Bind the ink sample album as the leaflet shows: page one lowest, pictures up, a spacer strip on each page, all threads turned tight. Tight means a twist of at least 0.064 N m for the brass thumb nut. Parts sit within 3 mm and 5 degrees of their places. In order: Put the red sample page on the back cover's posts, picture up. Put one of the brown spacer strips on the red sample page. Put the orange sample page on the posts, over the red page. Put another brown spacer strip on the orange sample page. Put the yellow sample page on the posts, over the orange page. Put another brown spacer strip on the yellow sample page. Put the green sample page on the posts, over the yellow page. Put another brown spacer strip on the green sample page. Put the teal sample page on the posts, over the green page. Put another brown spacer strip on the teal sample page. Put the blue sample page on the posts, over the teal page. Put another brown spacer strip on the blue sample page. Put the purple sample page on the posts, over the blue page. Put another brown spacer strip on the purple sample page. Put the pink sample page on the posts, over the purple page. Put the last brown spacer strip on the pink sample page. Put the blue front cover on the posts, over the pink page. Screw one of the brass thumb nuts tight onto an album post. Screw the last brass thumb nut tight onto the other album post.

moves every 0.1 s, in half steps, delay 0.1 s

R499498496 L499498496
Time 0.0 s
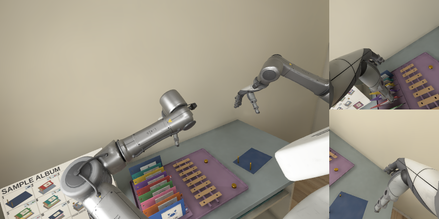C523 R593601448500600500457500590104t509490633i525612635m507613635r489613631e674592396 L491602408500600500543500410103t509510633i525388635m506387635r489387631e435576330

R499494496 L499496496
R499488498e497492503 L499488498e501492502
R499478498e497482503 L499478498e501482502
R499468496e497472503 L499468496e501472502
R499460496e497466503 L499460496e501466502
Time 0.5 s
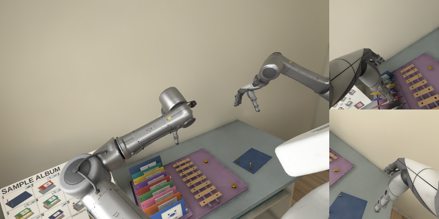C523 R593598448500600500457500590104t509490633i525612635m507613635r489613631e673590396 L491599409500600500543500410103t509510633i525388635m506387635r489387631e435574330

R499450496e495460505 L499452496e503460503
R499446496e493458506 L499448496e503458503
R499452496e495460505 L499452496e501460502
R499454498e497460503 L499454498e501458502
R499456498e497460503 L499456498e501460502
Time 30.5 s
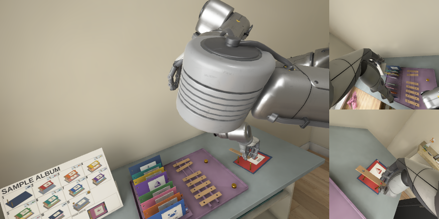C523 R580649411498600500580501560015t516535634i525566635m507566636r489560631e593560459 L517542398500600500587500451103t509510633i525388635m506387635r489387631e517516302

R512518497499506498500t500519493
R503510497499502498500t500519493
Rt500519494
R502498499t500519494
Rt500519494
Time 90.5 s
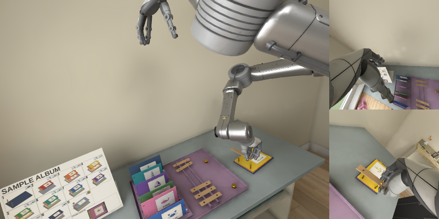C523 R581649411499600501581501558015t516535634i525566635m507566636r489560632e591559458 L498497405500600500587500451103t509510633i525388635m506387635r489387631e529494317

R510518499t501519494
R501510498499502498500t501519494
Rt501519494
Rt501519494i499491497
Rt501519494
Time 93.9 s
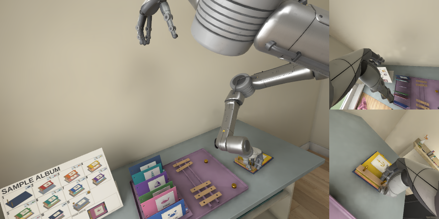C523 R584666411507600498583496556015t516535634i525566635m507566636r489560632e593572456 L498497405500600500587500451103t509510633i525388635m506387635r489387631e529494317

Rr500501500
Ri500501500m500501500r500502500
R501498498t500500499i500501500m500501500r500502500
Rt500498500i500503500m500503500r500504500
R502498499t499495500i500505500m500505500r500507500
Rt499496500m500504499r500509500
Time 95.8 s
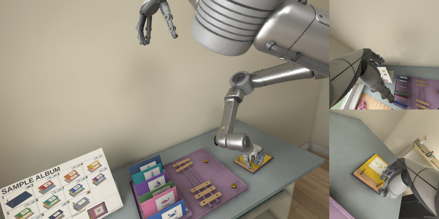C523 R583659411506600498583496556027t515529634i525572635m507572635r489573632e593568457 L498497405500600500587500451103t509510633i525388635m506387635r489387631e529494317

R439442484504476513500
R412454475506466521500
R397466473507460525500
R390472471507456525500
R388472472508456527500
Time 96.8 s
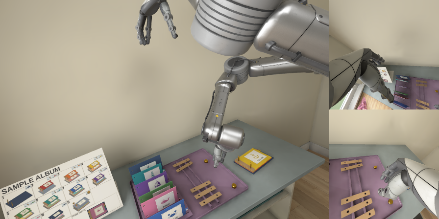C523 R533639399469595499531511595027t515529634i525572635m507572635r489573632e577545436 L498497405500600500587500451103t509510633i525388635m506387635r489387631e529494317

R387472476506456529500
R388472478506456529500
R388474478506454529500
R390474477506456529500
R394478478506458527500
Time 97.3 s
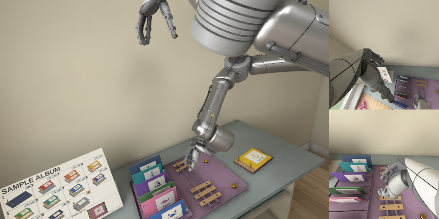C523 R502632391450585487488508599027t515529634i525572635m507572635r489573632e574540427 L497497405500600500587500451103t509510633i525388635m506387635r489387631e529494317

R414496483505466524500
R439514490503476518500
R470524496501486510500
R492526500
R502518501
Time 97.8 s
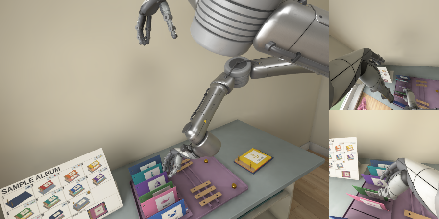C523 R481632386441577475462500592027t515529634i525572635m507572635r489573632e573545422 L497497404500600500587500451103t509510633i525388635m506387635r489387631e529494317

hold
R502498501501500502500
hold
Rt500502500i499499500m500499500r500498500
Rt501505500i499496500m500495500r500494500
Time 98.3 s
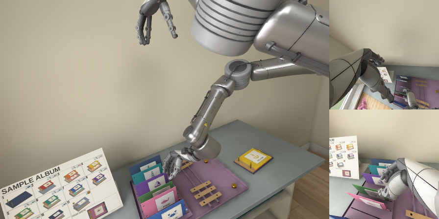C523 R480634386441577475461500592027t515529634i525572635m507572635r489573632e572547422 L497497405500600500587500451103t509510633i525388635m506387635r489387631e529494317

R504502501t501505500i500496500
R506512498505500503500t501505500i500496500m500495500
R507524496509498504500t500502500i500499500m500499500
R507534496510498505500t501508498i499496499m500498499
R507538496507500504500t500501500i500498500m500499500
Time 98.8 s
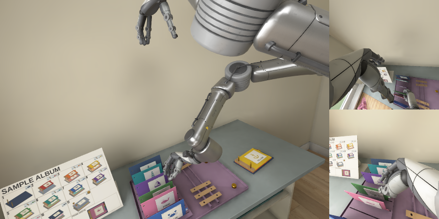C523 R481637386440577477460496592016t516535634i525567635m506567635r489567632e572549420 L497497405500600500587500451103t509510633i525388635m506387635r489387631e529494317

R506534498505502503500t500505499i500498500m500498500
R506530498t499497501i501501501m500500501
R504522501
R504514501
R502506501
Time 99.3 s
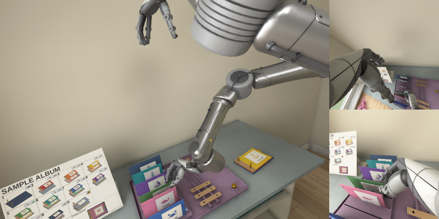C523 R481646385438576480461492592013t516537634i525566636m506566636r489567632e572556416 L497497405500600500587500451103t509510633i525388635m506387635r489387631e529494317

hold
Ri500499500
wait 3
R504496501
hold
hold
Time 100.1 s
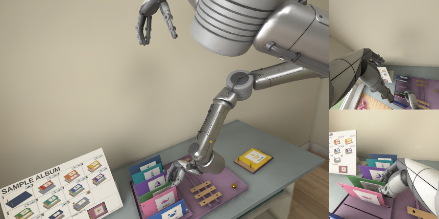C523 R481647385438576480461492592013t516536634i525565636m506566636r489567632e572557415 L497497405500600500587500451103t509510633i525388635m506387635r489387631e529494317

hold
Rt501503500i500495500m500496500r500496500
Rt501505500i500494500m500494500r500495500
Rt501505500i500493500m500494500r500494500
Rt501504500i500493499m500494499r500494500
Rt501504500m500494499r500494500
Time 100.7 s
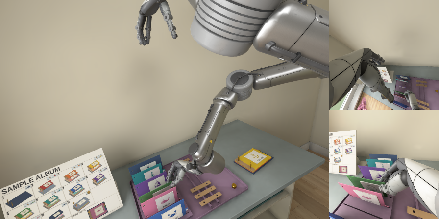C523 R481647385438576480461492592002t517541634i525559636m506559636r489561632e572557415 L497497405500600500587500451103t509510633i525388635m506387635r489387631e529494317

Ri499498500m500496500
Rt501507497i498496498m500499499r500494500
Rt501514494i498491496m500497497
Rt502520492i498488495m499495497
Rt502518493m499495497
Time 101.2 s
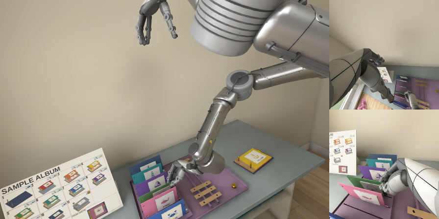C523 R481647385438576480461492592000t517543634i525556635m507557635r489552632e572557415 L497497405500600500587500451103t509510633i525388635m506387635r489387631e529494317

Rt501518493
Rt501517493m500494497
Rt501517493m500495498
Rt501518493
Rt501517493
Rt501517493
R504492501t501517493
R504484499t501517493
R502464501t501517493
R502438501t501517493
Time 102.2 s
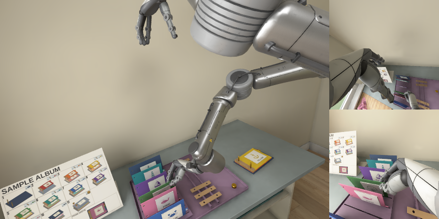C523 R481645385438576480461492592000t517543634i526556636m506557635r489552632e572556416 L497497405500600500587500451103t509510633i525388635m506387635r489387631e529494317

R504412499t501518493
R504390501t501517493m500494497
R509382504498498499500t501517493
R522384510493498496500t501517493
R542398523485500492500t501517494e530412562
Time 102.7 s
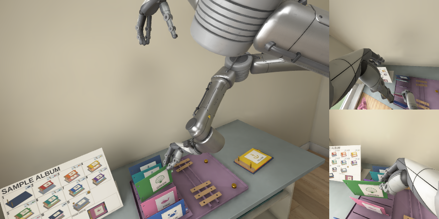C523 R483620385439576479460493592000t517544634i526556635m507558635r489552632e573538422 L497497404500600500587500451103t509510633i525388635m506387635r489387631e529494317

R567414539477502486500t501517494e546420587
R587432548472502481500t501517493
R599446555467500480500t501517493
R604470558465500479500t501517493
R608500559462500477500t501517493
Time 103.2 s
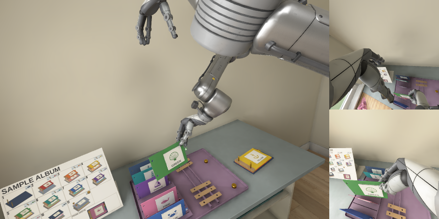C523 R503601396449577463463519591000t517544634i526556635m507558635r489552632e585518445 L497497405500600500587500451103t509510633i525388635m506387635r489387631e529494317

R608524559462500476500t501517493
R610540558462500476500t501517493e594532604
R610548558462500477500t501517493e600540596
R611552560462500477500t501517493e606548588
R613552559462500476500t501517493e612556580
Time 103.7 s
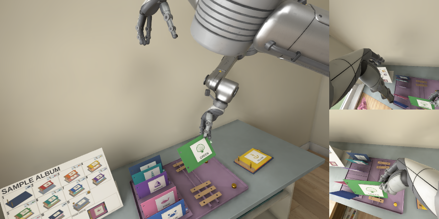C523 R531609411464570438471554579000t517544634i526556635m507558635r489552632e609522474 L498497405500600500587500451103t509510633i525388635m506387635r489387631e529494317

R612552557460500476500t501517493e615560569
R612554557460500478500t501517493
R610554558462500477500t501517493
R610554558462500477500t501517493
R610554558460502478500t501517493
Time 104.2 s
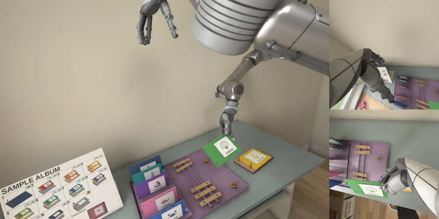C523 R560622426476552418487582556000t517544634i526556635m507558635r489552632e640536491 L498497405500600500587500451103t509510633i525388635m506387635r489387631e529494317

R609554554460502478500t501517493m499493496
R605552553465500479500t501517493
R595548548468500482500t501517494
R584542540470502484500t501517493
R572538534475502486500t501517493
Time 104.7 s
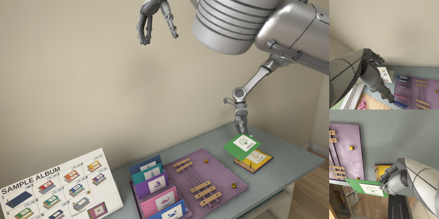C523 R587635441483528406505596528000t517543634i526556635m507557635r489552632e667550496 L498497405500600500587500451103t509510633i525388635m506387635r489387631e529494317

R560534529480500489500t501517493e526524497
R550532521483500490500t501517493e510524497
R538530516487500491500t501517493
R526526509492500494500t501517493
R516522504t501517493
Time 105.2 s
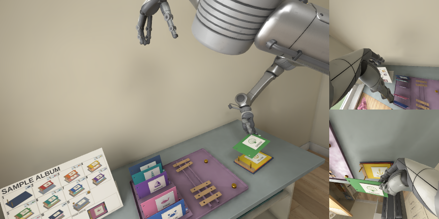C523 R600643448484514402515598512000t517543634i526556635m507557635r489552632e675556495 L498497405500600500587500451103t509510633i525388635m506387635r489387631e529494317

R508516500498500499500t501517493
R504508499t501517493
R501504498t501517493
Rt501517493
Rt501517493m500494497
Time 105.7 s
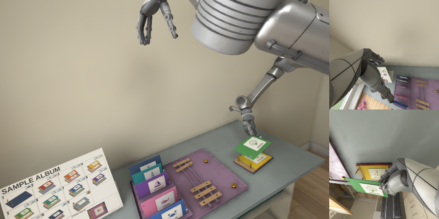C523 R602647448485512402515598510000t517543634i526556635m507557635r489552632e675559494 L498497405500600500587500451103t509510633i525388635m506387635r489387631e529494317

Rt501517493
Rt501517493m499494497
Rt501517493
Rt501517494
R498498494t501517494
Rt501517493
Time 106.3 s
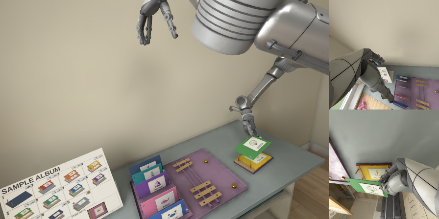C523 R602647448485512402515598510000t517543634i526556635m506557635r489552632e675560494 L498497405500600500587500451103t509510633i525388635m506387635r489387631e529494317

Rt501517493
Rt501517493
Rt501517493
Rt501517493i496489495
R503502497501502498500t501517493
R505506495502504493500t501517494
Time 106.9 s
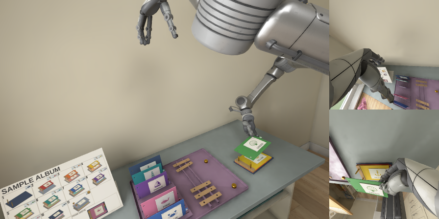C523 R602647448485513402516598510000t517543634i525556635m506557635r489552632e675560494 L498497405500600500587500451103t509510633i525388635m506387635r489387631e529494317

R507510494503504489500t500517493
R507514494504504486500t500517493
R505516496504502491500t500517493
R503514497501502496500t500517493
R501514498t500517493
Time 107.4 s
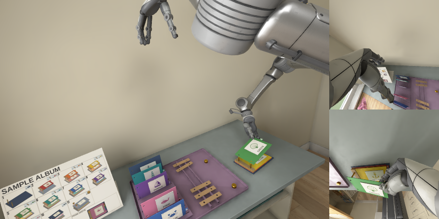C523 R603651447483516403524596512000t517543634i524556635m506557635r489552632e673560494 L498497405500600500587500451103t509510633i525388635m506387635r489387631e529494317

R501514498t500517493
R501516496t499517493
R501516496t499517493
R501520498t499517493
R500522500502500499500t499517493
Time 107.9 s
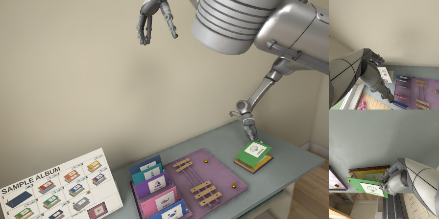C523 R603655447482516403525596511000t517543634i524556635m506557635r489552632e672563494 L498497405500600500587500451103t509510633i525388635m506387635r489387631e529494317

R499518498t499517494
R501512498t499517494
R501506498t499517494
Rt498517493
Rt498517493
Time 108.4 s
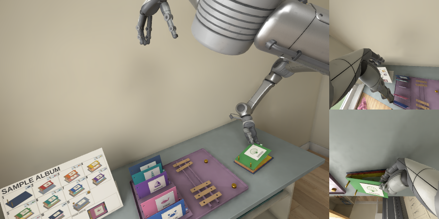C523 R603660447482517403525596512000t517543634i524556635m506557635r489552632e671567493 L498497405500600500587500451103t509510633i525388635m506387635r489387631e529494317

Rt498517493
Rt498513495i499492496m500496498
Rt499504499i500497499m500499500
Rt500499500i499500500m500501500
Ri499500500r500501500
Ri500501500r500502500
Rt500500499m500501500r500502500
Rt500497500i500503500m500503500r500504500
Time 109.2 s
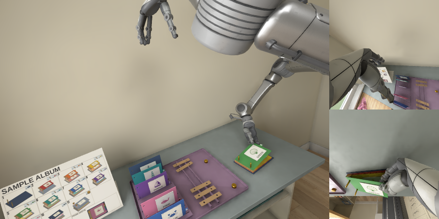C523 R603660447482517403525596512001t517541634i524558636m506559635r489553632e671567493 L498497405500600500587500451103t509510633i525388635m506387635r489387631e529494317

Rt499493500i500508500m500507500r500508500
Rt498490500i500511500m500510500r500510500
Rt499492500i501510500m500509500r500514500
Rr500509500
Rr500507500
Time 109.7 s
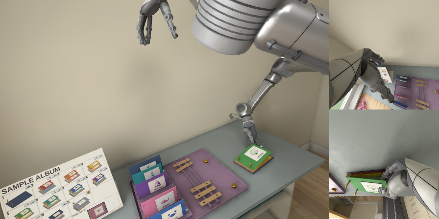C523 R603660447482517403525596512021t516532634i524569636m506569635r489565632e671567493 L498497405500600500587500451103t509510633i525388635m506387635r489387631e529494317

hold
hold
R501498496501500498500
R500496494507498496500
R500496492512498492500
